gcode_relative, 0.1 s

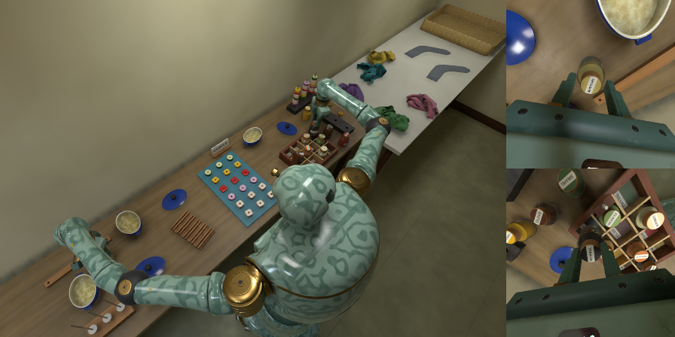R 436 -576 1016, 0 0 -100, -88 48 0, 32. L 570 521 942, -1 1 -100, 76 65 0, 48. Base. Camera -38 331 1958, 41 -41 -82, -68 -73 2

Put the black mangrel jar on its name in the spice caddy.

T1 G91 G1 X-0.8 Y0.2 Z-13.0 A0.0 B0.0 C0.0 S0.2
